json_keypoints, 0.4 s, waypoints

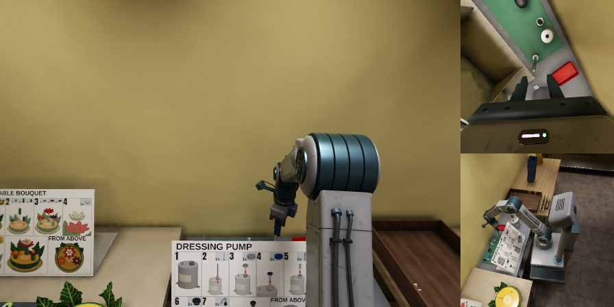R 558 -94 205, -2 0 -100, 80 -60 -1, 40. Base. Camera 15 140 813, 87 -9 -48, -11 -99 0
{"arm": {"points": [559.8, -93.3, 325.0, 534.0, -75.8, 205.3, 582.0, -111.6, 204.7]}, "base": [0.0, 0.0, 0.000]}

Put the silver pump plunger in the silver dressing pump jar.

{"arm": {"points": [558.1, -81.6, 275.8, 532.7, -64.7, 156.0, 581.4, -99.5, 155.7]}}
